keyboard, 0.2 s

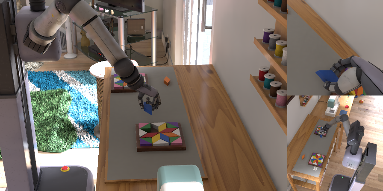R 12 768 1473, -6 99 13, 100 6 5, 25, tips 13 19 104, 20 57 105, 6 58 105, -8 35 50. Base. Camera 839, 0 44 90, 100 1 0

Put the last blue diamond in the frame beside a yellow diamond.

> d10 f3 s39 x15
